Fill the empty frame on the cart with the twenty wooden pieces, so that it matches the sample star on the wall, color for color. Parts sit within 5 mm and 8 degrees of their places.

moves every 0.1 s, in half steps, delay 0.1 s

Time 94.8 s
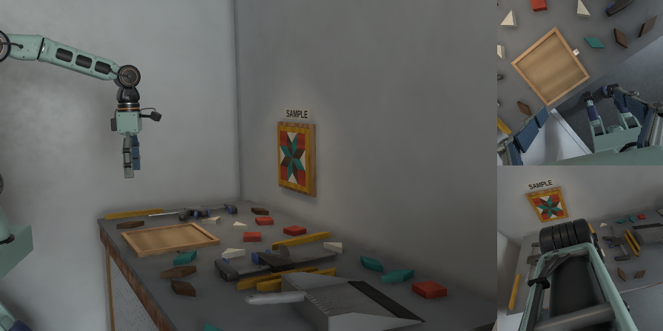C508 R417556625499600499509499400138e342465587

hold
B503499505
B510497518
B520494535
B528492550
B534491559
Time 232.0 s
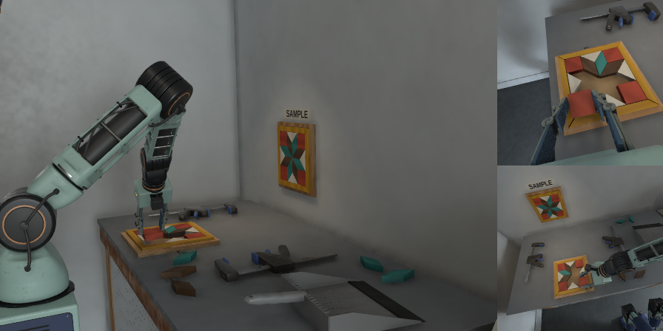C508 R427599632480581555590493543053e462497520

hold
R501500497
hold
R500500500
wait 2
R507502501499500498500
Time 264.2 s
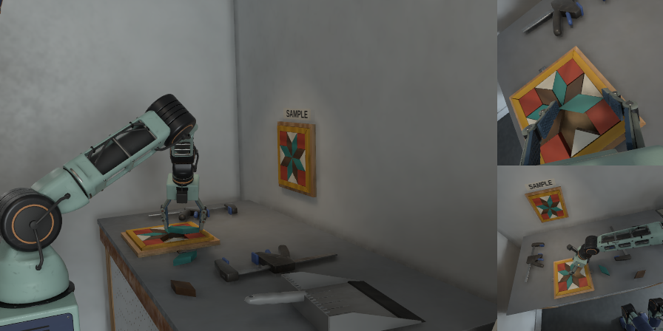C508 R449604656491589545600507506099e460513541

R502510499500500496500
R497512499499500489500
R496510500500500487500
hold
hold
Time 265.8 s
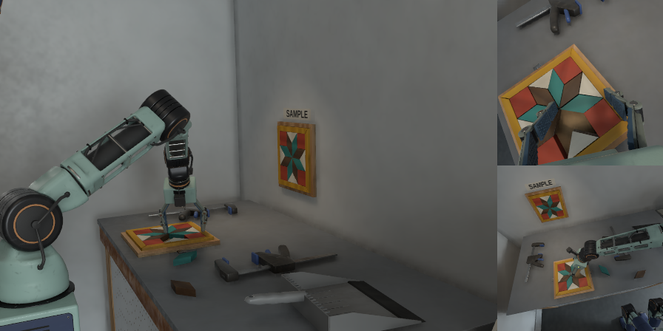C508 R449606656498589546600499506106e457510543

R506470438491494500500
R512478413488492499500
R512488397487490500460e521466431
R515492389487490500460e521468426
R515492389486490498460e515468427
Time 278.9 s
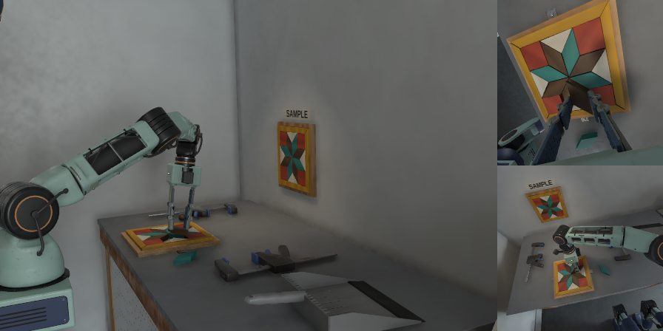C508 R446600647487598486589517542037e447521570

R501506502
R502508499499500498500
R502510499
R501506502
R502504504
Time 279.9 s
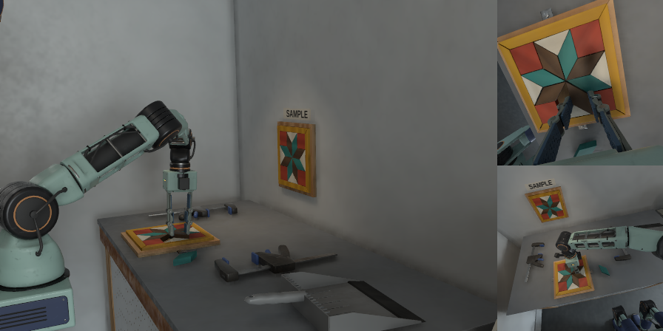C508 R446605647497600495590504543037e449517566

hold
hold
hold
R498500501500500500510
R498500501500500500507
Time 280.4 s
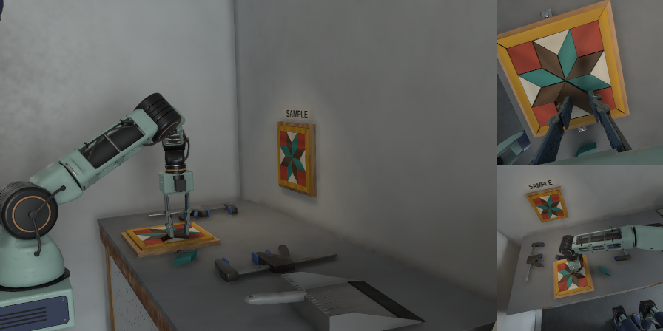C508 R446605647501600499590500543037e449512563

R500500500
hold
hold
hold
R500490500
R500480496
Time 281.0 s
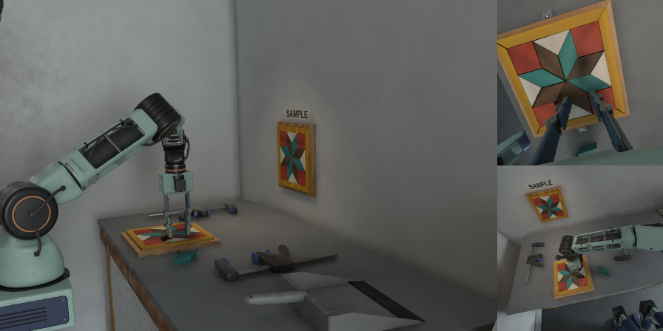C508 R445605647501600499590500543044e449512563

R506474471500512500500
R515474442501524502507e516460444
R522478419501534502500e518450425
R525486407500540500500e510444418
R523494403500540500500
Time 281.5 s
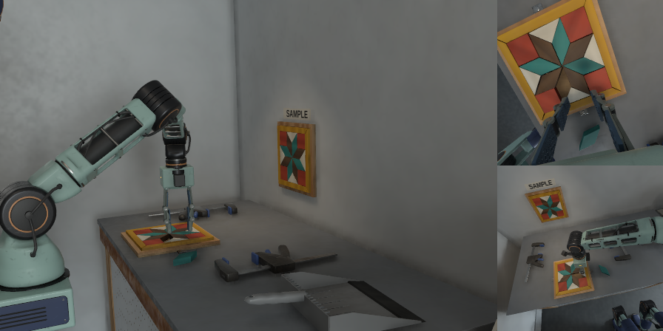C508 R448599636500600500596500528051e451504551

R524502400499542503500
R524506405499540503500
R524512409498538501500
R517518432498528501500e496482458
R511524457498520501500
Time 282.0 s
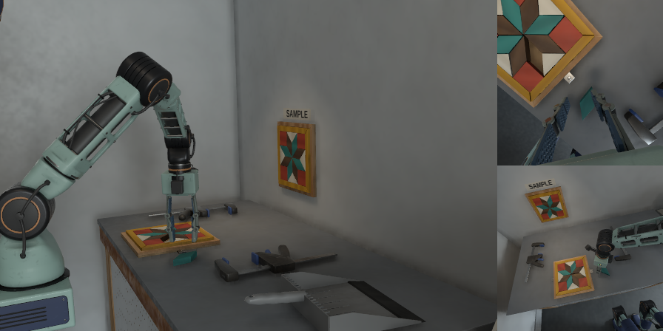C508 R455600609500600501599500489051e449490531

R504516480
R502504495
hold
hold
hold
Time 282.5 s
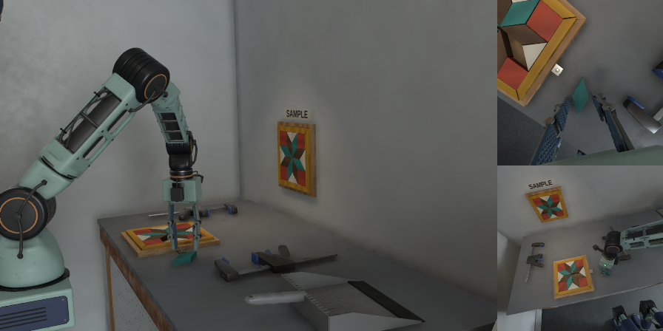C508 R456603603500600500598500481051e449489527

R499512498
R500524496
R500524496
R500518500
R500510500
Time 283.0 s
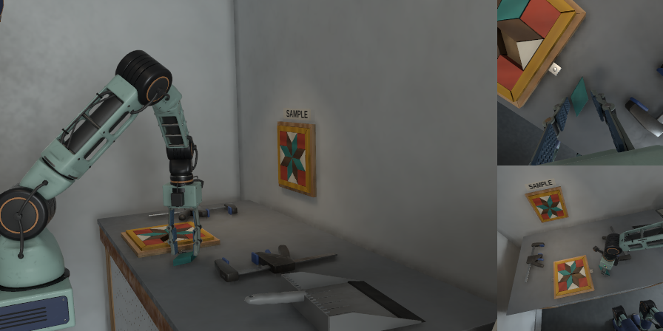C508 R456607603500600500598500481051e450490529

R500504500500500500477
R500502500
hold
R500502500
hold
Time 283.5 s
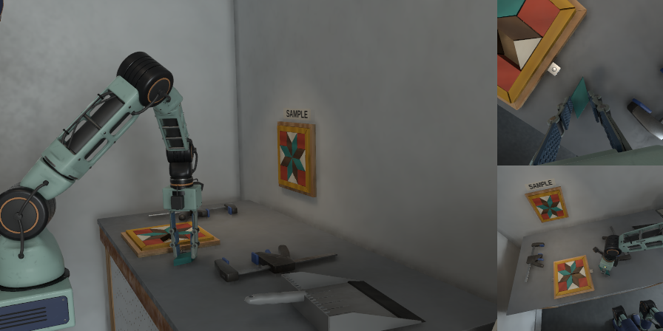C508 R456608603500600500598500481038e451491529

hold
hold
hold
R500492500
R497480504
R487468524499490498500
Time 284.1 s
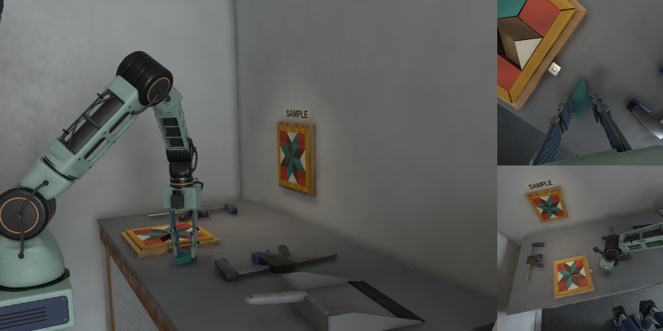C508 R456607603500600500598500481037e450490529

R474464548497476495500
R460466571496466491500e489510556
R455472583495462489500e488518569
R451480589496460486500e483522576
R451490589498458486500
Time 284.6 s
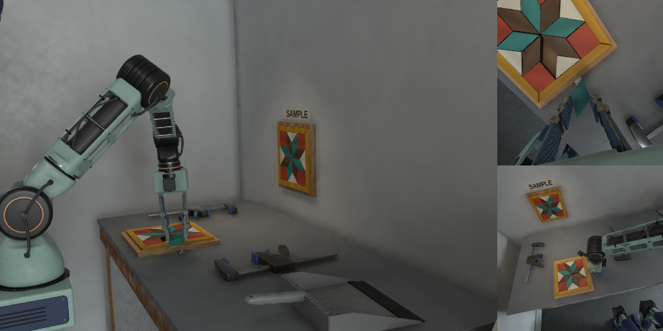C508 R446598622509600497599492512037e446493544

R452494586499460487500
R457498582501462488500
R466510564502470490500
R476518544502480495500
R490512520501490497500
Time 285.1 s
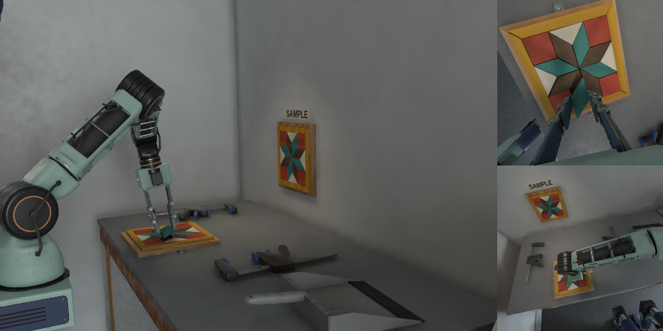C508 R436599641519598500589483542037e440500560

R496504506502496499500
hold
hold
hold
R502504499
R504508498499500498500
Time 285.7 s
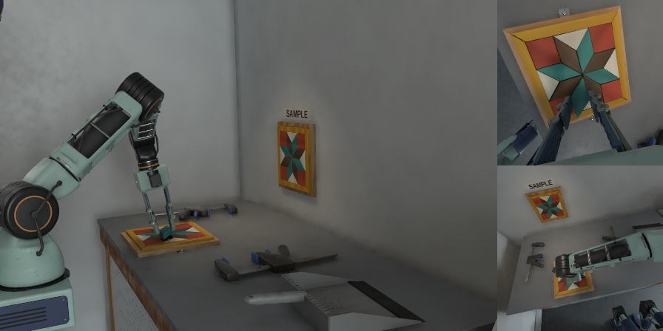C508 R435600642519598501588482543037e440500561

R504512498e506510504
R500510500
R498506501500502500500
R495504503
R499508503499500507500
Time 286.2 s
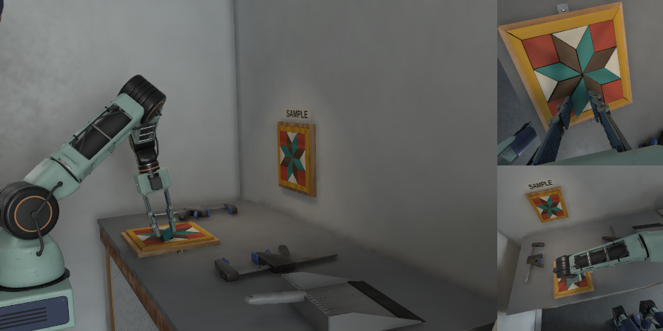C508 R435602642520598501589482543037e441502562

R505512502498500514500
R509512500499500522500
R508510498500500529500
R506506499500500520500
hold
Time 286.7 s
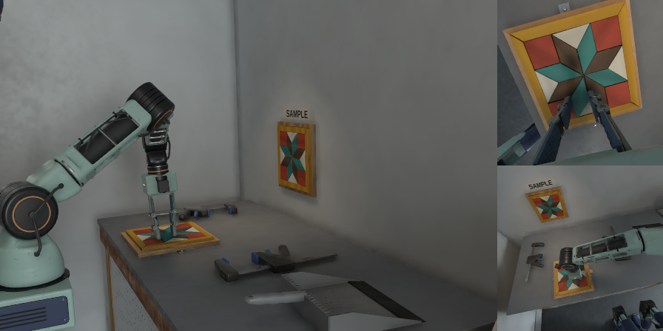C508 R436605642504600500590496543037e447507560

hold
hold
R500500500500500500510
R500500500500500500507
hold
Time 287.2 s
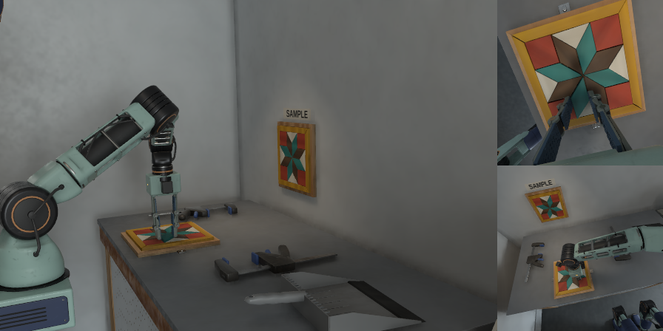C508 R437605642501600500590499543038e448508560

hold
hold
hold
R497476499
R496448497500500500536
R490422493
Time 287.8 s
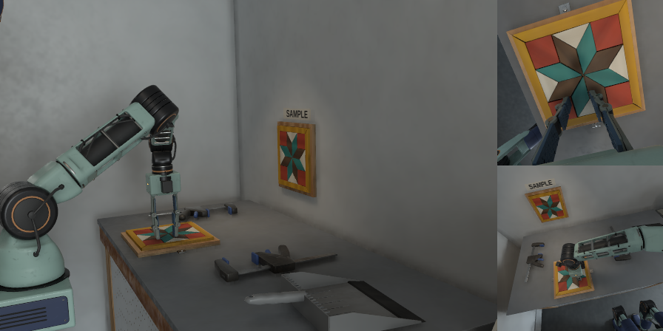C508 R436601642501600500590499543044e447505558

R482410489e486464480
R466404485
R454410477499498503500
R441424472
R435438469
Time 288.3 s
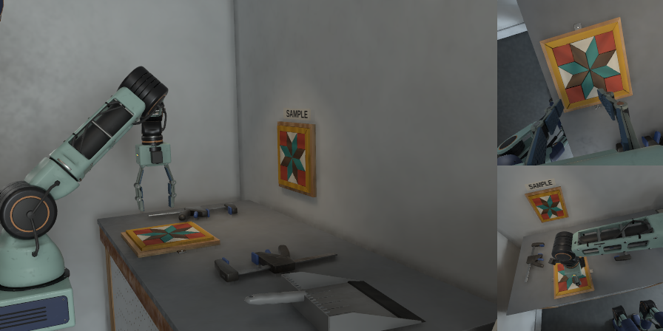C508 R429580639501600500590499543080e443496553

R443458472
R455474479
R477488489
hold
hold
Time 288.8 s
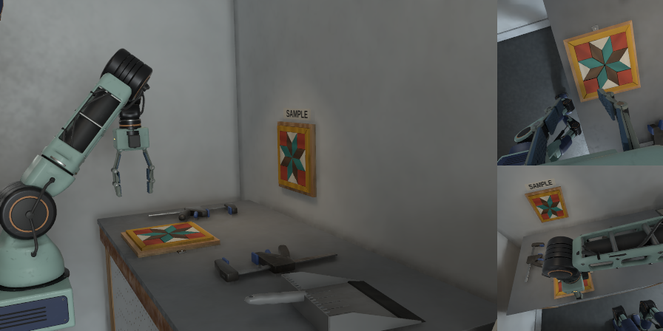C508 R416569633501600500590500543080e436487548

hold
R498500501
hold
hold
hold
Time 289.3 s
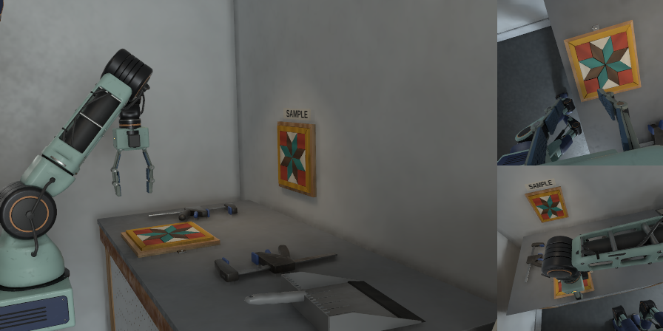C508 R416569633500600500590500543080e436487548

hold
hold
hold
hold
hold
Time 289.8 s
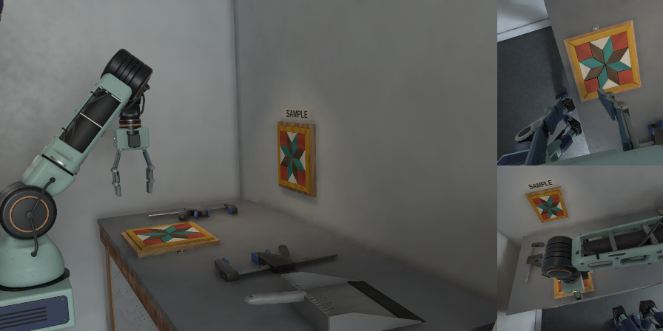C508 R416569633500600500590500543080e436487548

done
